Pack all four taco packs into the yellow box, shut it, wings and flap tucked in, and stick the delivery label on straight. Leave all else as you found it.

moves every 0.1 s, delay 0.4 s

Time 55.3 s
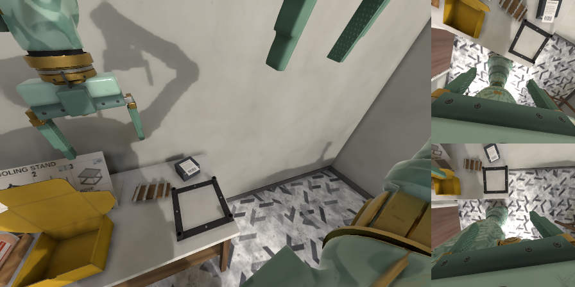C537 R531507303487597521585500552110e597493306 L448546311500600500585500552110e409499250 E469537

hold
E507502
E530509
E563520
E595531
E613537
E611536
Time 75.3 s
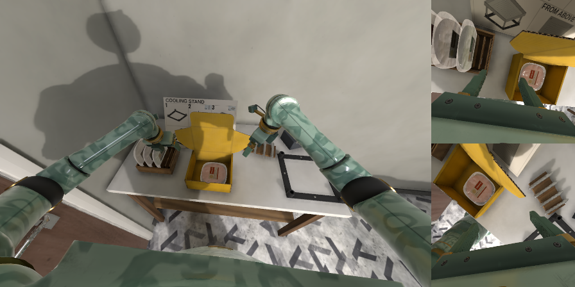C548 R540617352482597516564500577110e591586287 L446630360515594530599487491055e396585285 E506549

L475515518501500505500
L486522509
L495527503
L500527500
L501522499
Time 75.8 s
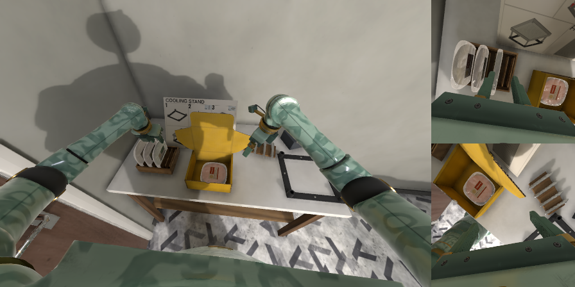C548 R540617352482597516564500577110e591586287 L427634374504595530600499490036e399582289 E506549

L501512499
hold
L500500499
hold
L500500500500500500464
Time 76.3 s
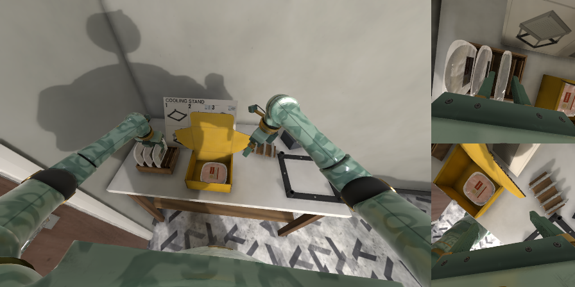C548 R540617352482597516564500577110e591586287 L426645375503595531600500491036e402585289 E506549

hold
hold
hold
hold
hold
L501497499
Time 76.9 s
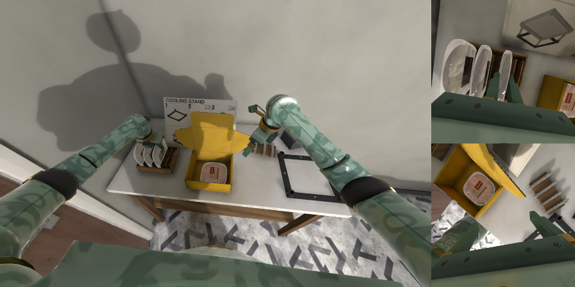C548 R540617352482597516564500577110e591586287 L426646375503595531600500491015e402586289 E506549

L500486499
L500473500
L499462500
L500457500
L500462500
L500473500
L500486500
L500494500
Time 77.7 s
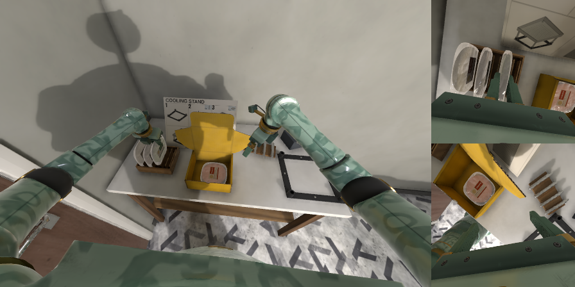C548 R540617352482597516564500577110e591586287 L426634374503595531600500491015e398581290 E506549

hold
hold
L509496487500500497500
L520493474499500492500
L534490463499499487500
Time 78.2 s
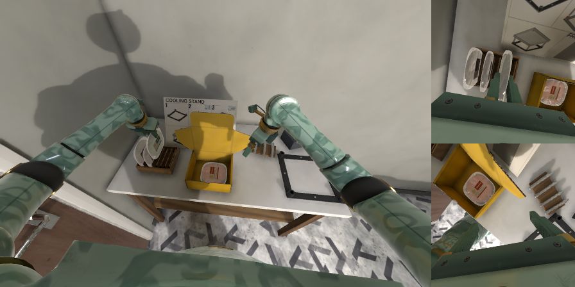C548 R540617352482597516564500577110e591586287 L426625374503595531600500491015e397579291 E506549

L546489461498499483500
L559492470497500479500
L567498483497500476500
L570508491497500477500
L567517494498500478500
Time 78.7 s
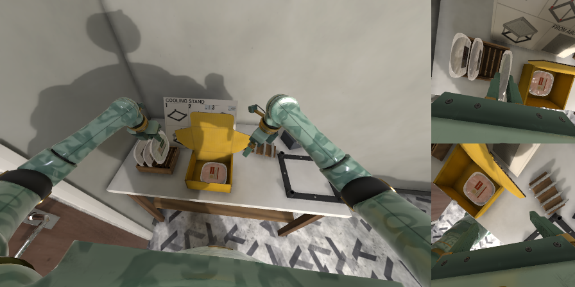C548 R540617352482597516564500577110e591586287 L439622362518594530598484492015e392580284 E506549

L564525494498500480500e534533494
L560529493498500481500
L552529494499500484500
L542528495499500487500
L528528497500500492500
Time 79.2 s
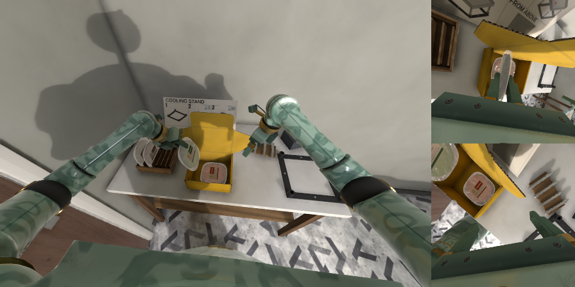C548 R540617352482597516564500577110e591586287 L470626357550582527586450493015e399589284 E506549

L517527498500500496500
L509526498
L505522498
L502513499
L501504499
